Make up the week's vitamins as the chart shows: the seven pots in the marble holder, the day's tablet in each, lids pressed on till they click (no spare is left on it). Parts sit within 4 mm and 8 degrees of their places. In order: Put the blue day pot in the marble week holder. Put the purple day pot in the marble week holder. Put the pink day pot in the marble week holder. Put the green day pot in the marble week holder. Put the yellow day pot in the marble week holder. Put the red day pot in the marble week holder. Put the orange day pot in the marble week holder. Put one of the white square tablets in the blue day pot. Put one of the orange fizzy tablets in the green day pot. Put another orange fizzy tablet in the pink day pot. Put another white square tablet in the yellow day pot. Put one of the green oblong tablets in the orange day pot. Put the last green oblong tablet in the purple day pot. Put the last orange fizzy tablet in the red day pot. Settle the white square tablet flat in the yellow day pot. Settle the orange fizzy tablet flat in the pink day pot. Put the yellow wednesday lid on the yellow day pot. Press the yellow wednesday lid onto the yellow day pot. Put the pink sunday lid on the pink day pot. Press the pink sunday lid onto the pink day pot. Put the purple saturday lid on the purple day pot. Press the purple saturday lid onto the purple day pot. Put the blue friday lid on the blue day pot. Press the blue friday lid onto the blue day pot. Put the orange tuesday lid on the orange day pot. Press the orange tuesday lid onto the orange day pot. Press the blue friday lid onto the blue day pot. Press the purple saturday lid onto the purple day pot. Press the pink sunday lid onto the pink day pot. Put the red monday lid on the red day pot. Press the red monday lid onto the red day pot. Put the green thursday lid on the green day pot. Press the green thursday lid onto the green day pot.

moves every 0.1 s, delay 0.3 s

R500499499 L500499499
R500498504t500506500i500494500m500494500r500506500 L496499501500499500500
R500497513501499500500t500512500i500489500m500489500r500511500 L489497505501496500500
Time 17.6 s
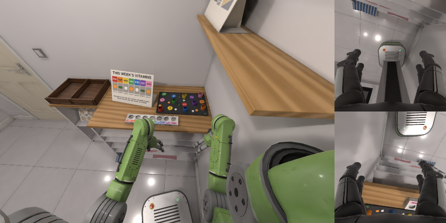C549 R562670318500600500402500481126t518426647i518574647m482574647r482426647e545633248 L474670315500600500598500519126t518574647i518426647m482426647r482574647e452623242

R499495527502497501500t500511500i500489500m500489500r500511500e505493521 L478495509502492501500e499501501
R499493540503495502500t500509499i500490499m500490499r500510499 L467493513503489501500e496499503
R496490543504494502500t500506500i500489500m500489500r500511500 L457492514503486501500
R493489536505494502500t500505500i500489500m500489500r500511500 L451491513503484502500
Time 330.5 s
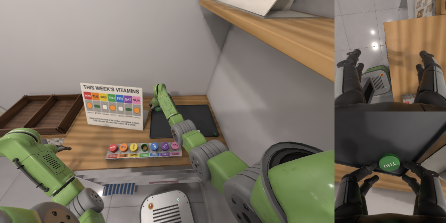C549 R480671405485593533409500459058t518463647i518537647m482536647r482463647e519615313 L360650291472596503510500599126t518574647i518426647m482426647r482574647e431625246

Rt500506500i500494500m500494500r500506500
Rt500512500i500489500m500489500r500511500
Rt500504499i500494499m500494499r500505499
Rt500508498i500486498m500487497r500512498
Rt500512497i500481496m500483495r500517496
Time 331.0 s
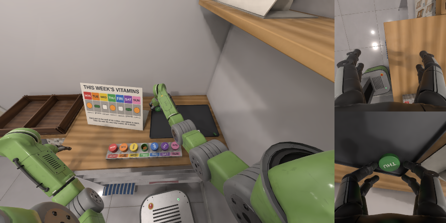C549 R480671405485593533409500459054t518466647i518536647m482534647r482465647e519615313 L360650291472596503510500599126t518574647i518426647m482426647r482574647e431625246

Rt500513497r500516496
R502498499t500514497i500482496m500489497r500511497
R502495499i500481496
R501488499t500510498i500486497m500502501r500498501
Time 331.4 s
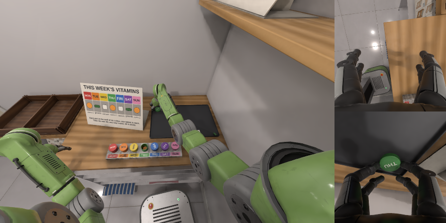C549 R480671405485593533409500459043t518471646i518530646m482518644r482481644e519615313 L360650291472596503510500599126t518574647i518426647m482426647r482574647e431625246

R501482499t500506499i500491498m500509503r500492503
R501477498500499500500t500504499i500493499m500511504r500489503
R501473498500498500500
R501470493500494500500m500504501r500496501
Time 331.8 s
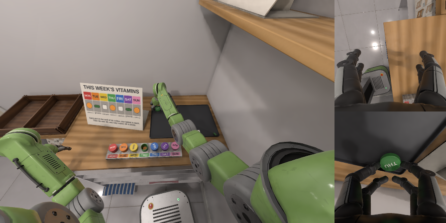C549 R480668405485593533409500459042t518471647i518530647m482512642r482487643e519615313 L360650291472596503510500599126t518574647i518426647m482426647r482574647e431625246

R501472483500488500500t500506499i500491499m500500499r500501500
R501479471500484500500t500508498i500490498m500497499r500503499
R500489459499482500500t500509498i500488497m500495499r500505499
R499497450499481500500t500510497i500486496m500494498r500505498
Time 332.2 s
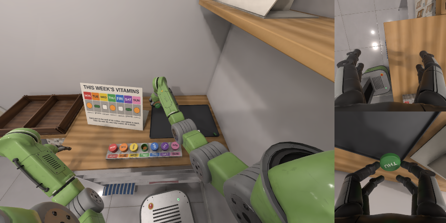C549 R480657403483593532412500453044t518471647i518530647m482521646r482477645e520614313 L360651291472596503510500599126t518574647i518426647m482426647r482574647e431625246

R498500446499481500500t500511497i500484496m500494498r500506498
R496500445499481500500t500512497i500483496m500495498
R494500446499481500500r500504499
R492501447499480500500t500511497m500499500r500501500
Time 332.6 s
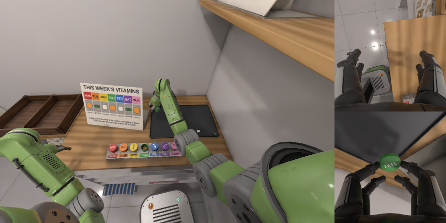C549 R479653385475593527426500432042t518471647i518530647m482516644r482482644e523622304 L360650291472596503510500599126t518574647i518426647m482426647r482574647e431625246

R490501447499480500500t500510498i500485497m500501501r500499501
R489501447499481499500t500509498i500486497m500503501r500497501
R487500447499481499500t500508498i500487497m500503501r500497501
R485500448499481500500i500489497m500504501r500496501
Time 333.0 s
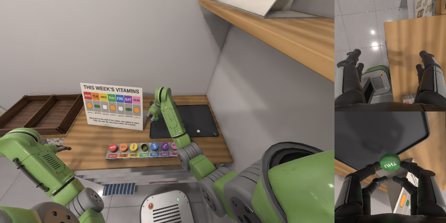C549 R476652366470593521445501417042t518471646i518530647m482513643r482486643e526630291 L360650291472596503510500599126t518574647i518426647m482426647r482574647e431625246

R484500448499481500500
R484502450499481500500i500488497m500501500r500499500
R484503453499482500500t500509498i500486497m500498500r500502500
R486505458499484500500t500511497i500485496m500497499r500503499
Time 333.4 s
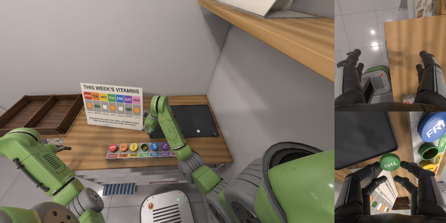C549 R470653341465593511472501404043t518471647i518530647m482516644r482483644e527634280 L360650291472596503510500599126t518574647i518426647m482426647r482574647e431625246

R491508465499486500500i500484496m500497499r500503499
R495507475499490500500i500485496
R498504486499495500500t500507499i500490498m500504501r500496501
R500502494499498501500t500504499i500493499m500508502r500492502
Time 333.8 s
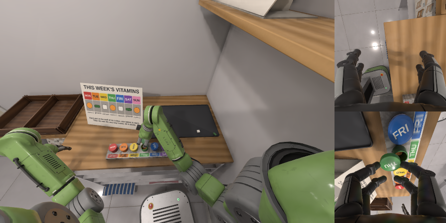C549 R463654323464593502496501400042t518471647i518530647m482515644r482484644e528635272 L360651291472596503510500599126t518574647i518426647m482426647r482574647e431625246

R501501498
R501500499500499500500t500505499m500504501r500496501
Rt500507499i500491498m500499500r500501500
hold
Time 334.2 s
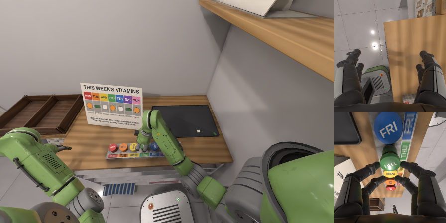C549 R462656318464593499503500400043t518471647i518530647m482518644r482481644e529637269 L360650291472596503510500599126t518574647i518426647m482426647r482574647e431625246

Ri500490498
hold
hold
R503504500
R504508500
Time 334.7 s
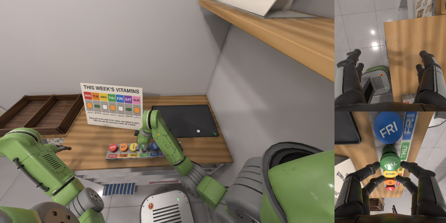C549 R462656317464593499504500400043t518471647i518530647m482520645r482479645e529637269 L360651291472596503510500599126t518574647i518426647m482426647r482574647e431625246

R504510500i500491498m500501500r500499500
R502510499
R500507499
R498505499
Rt500507498i500490498m500498499r500502499
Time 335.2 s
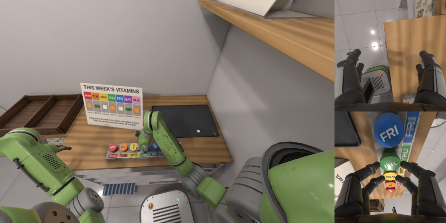C549 R463659318464593498504500400043t518471647i518530647m482520645r482479645e530638268 L360651291472596503510500599126t518574647i518426647m482426647r482574647e431625246

Rt500509498i500487498m500496499r500504499
Rt500510497i500485497m500494498r500506498
Rt500512497i500483496m500493498r500507498
Rt500513497i500482496m500494498r500506498
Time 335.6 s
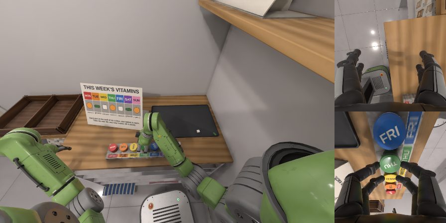C549 R462661318464593499504500400043t518471647i518530646m482520645r482479645e530639268 L360650292472596503510500599126t518574647i518426647m482426647r482574647e431625246

Rt500512497i500481495
Rt500511497i500483496m500499500r500501500
R499504499t500510498i500484497m500501501r500499501
R498504499i500485497m500503501r500497501
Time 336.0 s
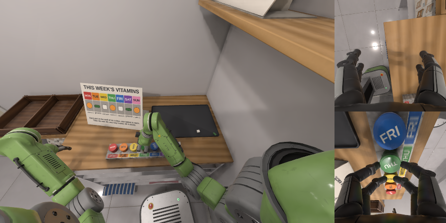C549 R462661318464593499504500400042t518472646i518530646m482513643r482486643e530638268 L360650292472596503510500599126t518574647i518426647m482426647r482574647e431625247

Rt500509498i500486497m500503501r500497501
Rt500508498i500487497m500503501r500497501
R502501499m500503501
R504501498m500501500
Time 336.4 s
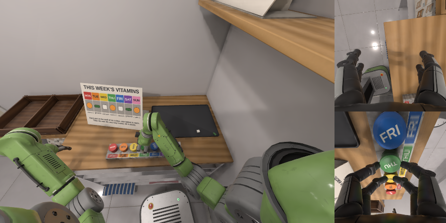C549 R461661318464593499504500400042t518471647i518530646m482513643r482486643e530638269 L360650292472596503510500599126t518574647i518426647m482426647r482574647e431625247

Rt500510498i500486497m500499500r500501500
R503501499t500511497i500485496m500498499r500502499
Ri500484496m500497499r500503499
Rr500502499
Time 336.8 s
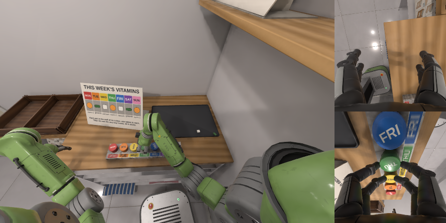C549 R462661318464593499504500400042t518471647i518529646m482516644r482484644e530639268 L360651291472596503510500599126t518574647i518426647m482426647r482574647e431625246

Ri500485497m500499500
Rt500510498r500499500
Rt500508499i500489498
Rt500503499i500496499r500499500
Rt500499500i500501500
Rt500499500i500501500m500502500r500499500
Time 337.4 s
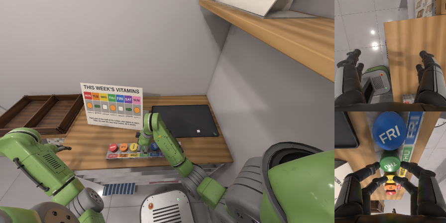C549 R462661318464593499504500400043t518471647i518530646m482513643r482485643e530639268 L360651291472596503510500599126t518574647i518426647m482426647r482574647e431625246

Rt500498500i500501500m500503500r500498500
Rt500498500i500502500m500503500r500497500
Rt500494500i500506500m500509501r500492501
Rt500493500i500508500m500518503r500483503
Rt501495500i500505500m500518503r500483503
